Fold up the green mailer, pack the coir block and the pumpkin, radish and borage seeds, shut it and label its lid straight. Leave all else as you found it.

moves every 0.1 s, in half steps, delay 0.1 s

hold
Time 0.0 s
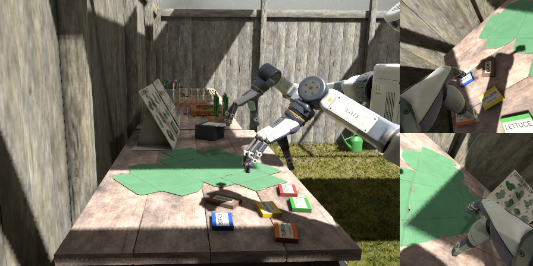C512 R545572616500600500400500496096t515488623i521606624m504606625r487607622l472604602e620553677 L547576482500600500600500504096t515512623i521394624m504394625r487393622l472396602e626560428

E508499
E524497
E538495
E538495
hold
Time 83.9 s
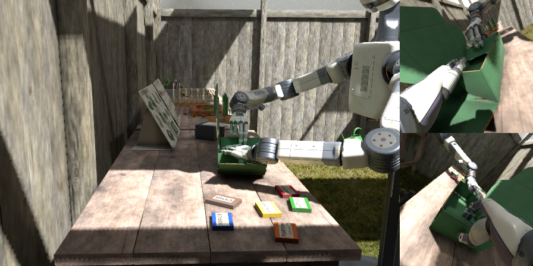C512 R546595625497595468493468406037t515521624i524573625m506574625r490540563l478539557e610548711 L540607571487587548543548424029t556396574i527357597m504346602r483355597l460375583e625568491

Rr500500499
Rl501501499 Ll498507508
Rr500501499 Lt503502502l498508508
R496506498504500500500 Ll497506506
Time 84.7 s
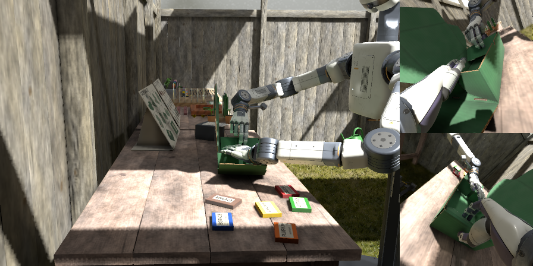C512 R546595625493597475493475404035t515522624i524572626m506573625r490541562l479540556e609545712 L540607571487587548543548424029t554396575i527357597m504346602r483355597l459377585e626568491

R498508502522502511500i499495499l500499501 L502526500500504496500
R498508502522500511500t500503500i500495499m500497500 L502524500500504496500l499505505
R498510502522502511500i500494499 Ll499504505e498500504
R498512504520502509500
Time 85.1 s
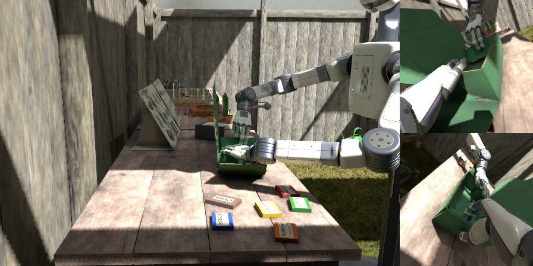C512 R546596626484598490493489401030t515526623i524571625m506571624r490541563l479539557e608541713 L540607571488587548541548423030t557397575i527357597m504346602r483355597l459379586e624568492

R498512506516500507500t501502500i499496500 Lt503501500l500505505
R498512508510500504500 L504524498
R498510506506500502500 Lt502501500
R498508506 Lt500501500l500506506
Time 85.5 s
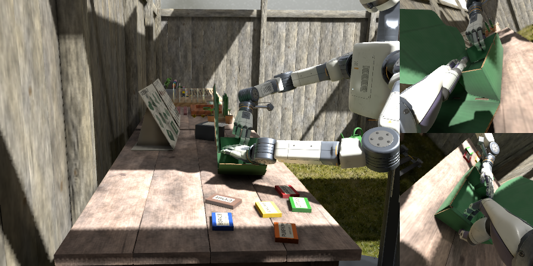C512 R546597627479598501493499400025t516529623i524569625m506569624r490541563l479539557e607538713 L540607571488587548541548422031t559398575i527357597m504346602r483355597l460379586e624567492

R498506506496500504500t500503500i500495500m500497500 Lt499500500
R498506508490500512500t500503499i500495499
R500508508485502519500t500504499i500494499m500496500r500500499l500501499 Lt500499500l499505505
R502508508481502527500t500505499i499493499m500495499 Lt502500500
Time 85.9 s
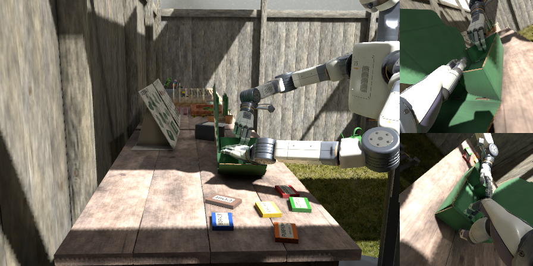C512 R546597628475597498493496400022t516531623i524568626m506567625r490541563l479539557e609539714 L539607571488587548541548422030t556397574i527357597m504346602r483355597l461379587e624567492

R502508508477504531500t500505499i499493499 Lt501500500
R502508508477504531500t500506499i499492499m500495499r500500499 Ll499504505
R502508506477506531500t501507498i499492498m500494498l500500499e541510526
R500506506481506521500t501508498i499491498m500493498 Ll500504505
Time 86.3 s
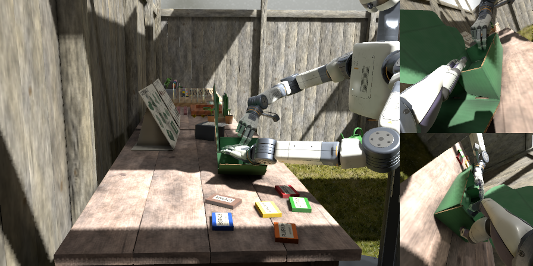C512 R547598628454587484493479403016t515535623i524565626m506565625r490541561l478540556e618542720 L540607571488587548540549423030t557396574i527357597m504346602r483355597l460378586e624568492

R496504506490500496500t502510497i499490497m499493497r500500499 Lt501501501l500504505
R490502504499494474500t502510497m499492497l501500499
R488500502505490464500t503511497i498489497m499491497r500501499
R492502500513492473500t503512496i498488497m500490497r500501499 Ll500506507
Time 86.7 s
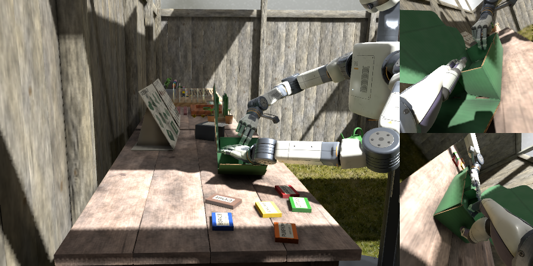C512 R547598628458588479493474404015t515535622i524565626m506565625r490541561l479540555e619542722 L540607571487587548540549423030t557397574i527357597m504346602r483355597l460375583e624568492

R496504498520498495500t503514495 Ll499507507
R500506498522504511500t503515494i498488496m500491496r499500499l500501499 Ll499507508
Rt502517494i498488496 Lt499500500l499506506
Rt502518493i498487495r500500498 Ll499505505
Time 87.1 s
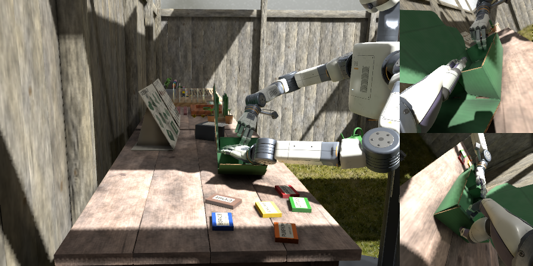C512 R546597628461591488493484401014t516534623i524564626m507563625r490542560l479540554e615539719 L540607571487587548540549423030t557397574i527357597m504346602r483355597l460377585e624568492

R496506502t503520493m499491497l500500499 Ll499506506
Rt503521492i498487496 Lt501501500
Rt503522491r500501499 Lt501500500
R496506502502500500500t502517494i499490497m500493497 Lt502501500
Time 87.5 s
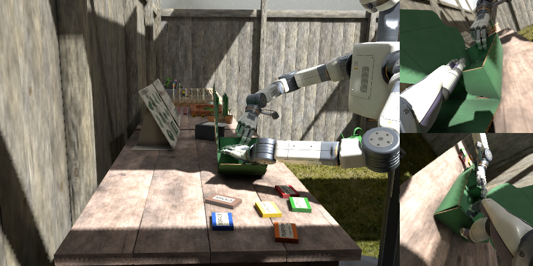C512 R547597628460591490493486401014t515534623i523564625m506563624r490542558l478541553e614539719 L539607571488587548541548423029t553395574i527357597m504346602r483355597l461377585e624568492

R494506500510498500500t501506498i500496499m500497499r499500500
R492506496516498503500t500499500i500501500m500501500r500499500 Lt502501501
R492508496520498501500t500497500i500503500m500503500 Lt501501501
R494510496520500501500t499497500i500503500m500504500 Lt502501501
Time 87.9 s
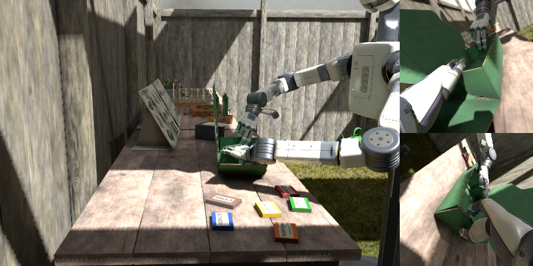C512 R546597628458591496494493400017t516532623i524565626m506563624r490542558l478541553e613538718 L540607571488587548541548422029t555396574i527357597m504346602r483355597l460377585e624568492

R494510496520500501500 Lt502501501
R496508496520500501500t499502501i500499500m500502501r500499508l501498507
R496506498514500501500i500499500m500502501e484490489 L504522498
L502520498t502502501
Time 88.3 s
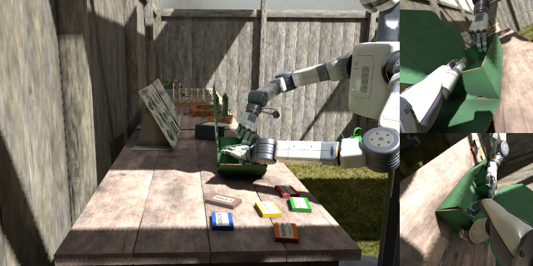C512 R546598628458590508494506400022t515531624i524568626m506567625r490540562l479539556e609538715 L540607571488587548541548422030t557396574i527357597m504346602r483355597l460377585e624568492

Rt500504499i499496499m500498500 L502518500
R498504500498500498500t502516494i499490497m500492497r500500498l500501498 Lt501501500
R498504500492500500500t503526488i498484495m499486494r500500497l500500497 L504518500
R498504502484500499500t503528488i498483495m499487495 Lt503501500
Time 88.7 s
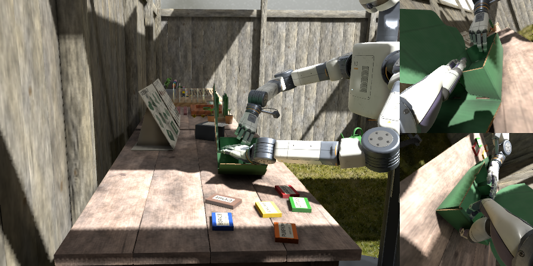C512 R546599628458590508494506400017t515533624i524567625m506565624r490541564l479539558e608536715 L539607571488587548541548422030t555397575i527357597m504346602r483355597l460378585e624567492

R500502504480500501500t503528488i498483495r500500497l501500497 Lt504501500
R498502506476500501500r500500497
R498504504476500501500m500488495l501501498 Lt500500499l498504504
R498502504476500501500r500500497l500500498
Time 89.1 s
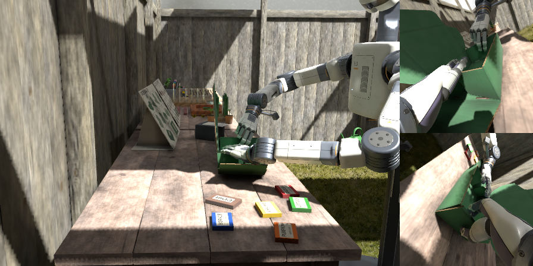C512 R546599628457590495494492401015t514535623i524566625m506564625r490540561l479539555e612538718 L540607571488587548541548422031t559397574i527357597m504346602r483355597l460378585e624567492

R498502504476498501500 Lt498499500
R498502504478500501500t505525489i497483494m499487494r500501497l500500498 Lt499500500
R498502502480500501500 L504518498
R498502502480500501500 Lt499500501l499504504
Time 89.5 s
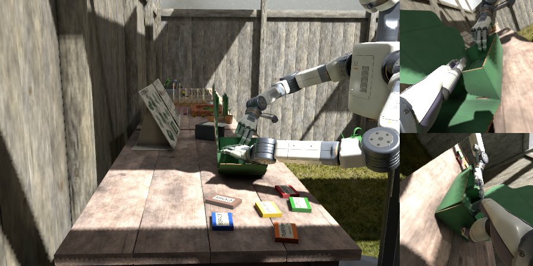C512 R546599629457588481494477403013t513537622i524565625m506565625r491541558l479540553e617540721 L540607571488587548541548422029t555396574i527357597m504346602r483355597l459378585e624568492

R498500502482500501500t506523490m500485493r499501499l500501499 Lt499500501l500503504
R498500502482500501500
R496500502484500501500 Lt500501501
R498502502484500501500t507521491r500501499l500501499
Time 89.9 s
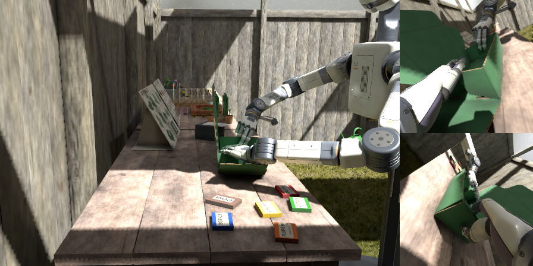C512 R546599629456585471494465406011t513538621i524564625m507565625r490542557l478541552e621545722 L540607571488587548541548422029t553395574i527357597m504346602r483355597l459376584e624567492

R498502500486500501500 Lt501501500l500504505
R498502500488500500500t507520492m498484492r500501499 Lt500499500
R498500500492500500500
R498500498
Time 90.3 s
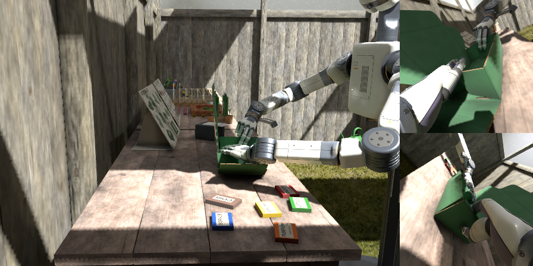C512 R546599629455582464494457410009t513540621i523563625m507565625r490543556l478542551e625550721 L540607571488587548541548422029t554395574i527357597m504346602r483355597l460375583e624567492

Lt502501500l500506506
Lt502502500l500506507
Lt503502500l500505505
Lt502501501l500505505
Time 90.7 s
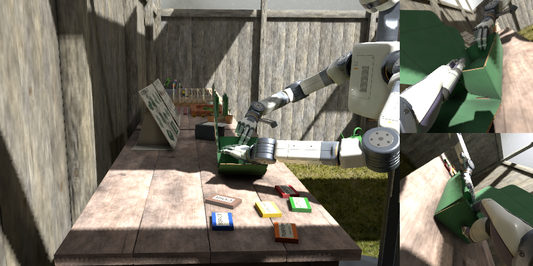C512 R546599629455582464494457410008t513540621i523562625m506564625r490543556l478542551e625551721 L539607571488587548541548423029t553395574i527357597m504346602r483355597l460377585e624568492

Rt508518493m499485492 Lt503501501
Lt502501501
Ri499491497 Lt500501500l499505505
hold
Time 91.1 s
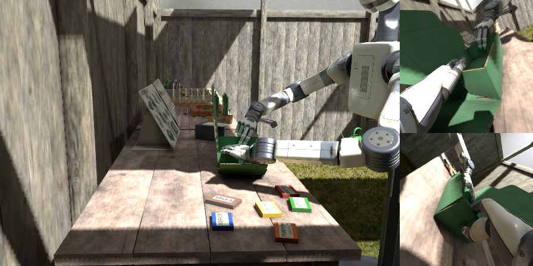C512 R546599629455582464494457410005t514541621i523559623m506562624r490543556l478542551e625551721 L540607571488587548541548422029t555396574i527357597m504346602r483355597l460378586e624567492

R498502496502498500500 Lt500501500
R498502492514498499500e474466501 Lt503501501l499504504
R498500490526498497500 Ll499503504
R496500488534500497500 L506522498t503501500
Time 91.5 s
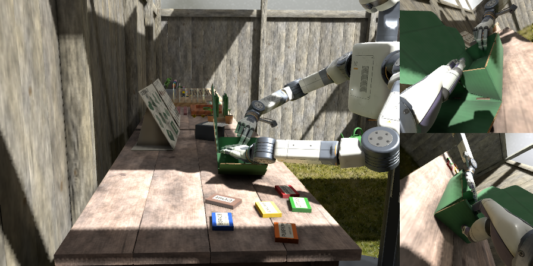C512 R546599629456584469495463407004t514540621i523558624m506561624r490543556l478542551e624548722 L539607571488587548541548422029t553396574i527357597m504346602r483355597l460379586e624567492

R496502488536500497500 L504524498t498499500
R498506490528500497500t507519491 L504526498l500504505
R498514492520500499500e473480485 L504528498l501504505
R498520494516500499500t506520491m499491495e478486487 L504530498t499500500l501504505
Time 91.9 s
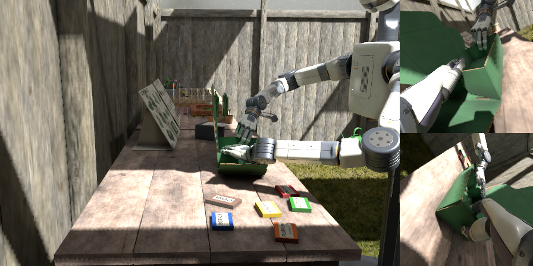C512 R546599629457589487495483402004t515539622i523558624m506559622r490543556l478542551e615537720 L540607571488587548541548423028t553395574i527357597m504346602r483355597l459375583e624568492

R498524496514500499500t505515494i499495498m499493497e482494487 L504532498t498500500l501506506
R498528496510500496500t502505498i500498499m500498499 Ll500506507
R498532496t501500500i500500501m501500500 Lt499500501l500507508
R496536496i500500501 Ll499507507
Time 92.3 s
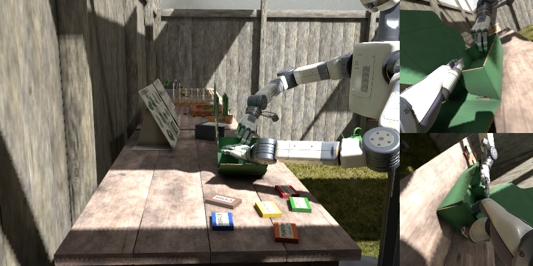C512 R546600629456590494495490401005t514538622i523558623m506559622r490543555l478542551e612534718 L540607571487587548540549423027t548394573i527357597m504346602r483355597l461375584e624568492

R498538498t501495503i500506502m500505503r500497511l501498509 Ll499506506
Rt501501501i500503501m500503503r500497511l501498508 Ll498507507
Rt501496502i501503501r500498509l500499505 Ll498506505
Rr500500507l500500502 Lt503501501l498506504
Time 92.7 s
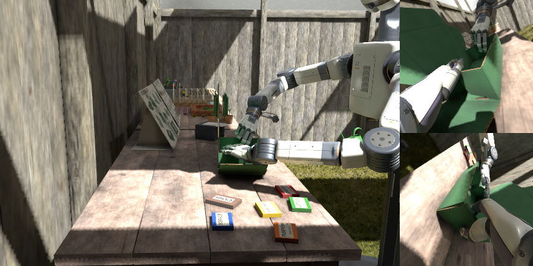C512 R546600628455589493495490401013t515534624i523562625m506562625r490540559l479539558e611535718 L540607571486587548540549423027t548393574i527357597m504346602r483355597l461377586e624568492

R496534500t500496501r500500507 Lt503502501l497506504
R496522502t500499500r500500508 Lt504502501l497505503
R496510502r500501509l501500501 Ll498504502
R496508502r499501509
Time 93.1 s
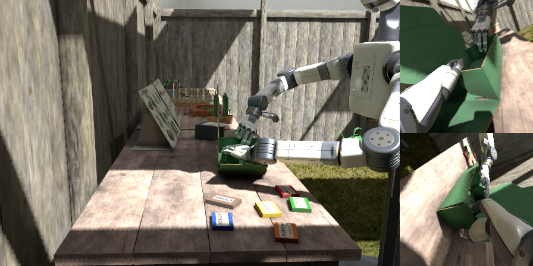C512 R546600629455589493495490401016t515531625i524562625m506562625r491539562l478539559e612535718 L540607571488587548541548423027t548394574i527357597m504346602r483355597l460380587e624568492

Rr499502508 Lt505503502l498503502
Rr499502508 Ll498501501
hold
Rr500502505 Ll498501502
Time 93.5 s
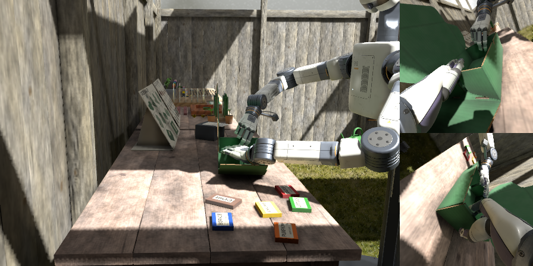C512 R546599629456590494495490401016t515531625i524562625m506562625r490540567l479539559e612534719 L540607571489587548541548422027t548394574i527357597m504346602r483355597l460380586e624568492

R496500498502500494500t500488500i500512500m500512500 L504528496l498501501
R496478496504500490500t500484500i500516500m500516500 L504530496l498502503
R494448494505500484500r500502503 L506534496t506502501l498502502
R494416490505498476500r500500499 L508536496500498498500l498502503
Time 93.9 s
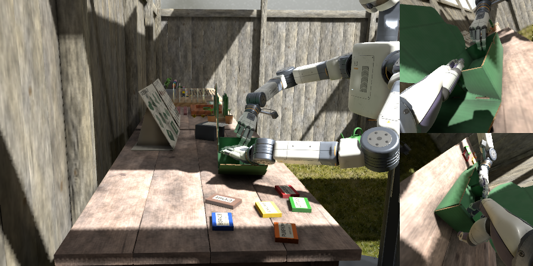C512 R546596629460591495494492400040t515520625i524574626m506574625r490541572l479539559e611533718 L539608571489587548541548422028t549394574i527357597m504346602r483355597l461378585e624568492

R491420470503498472500t500498500r500499497 L508538498t505502501
R487446433503498470500e438474443 Lt507504501
R485494413505500468500r500500498e427488423 L508522496l497504505
R483532415505500468500r500500498 L508498496l497504504
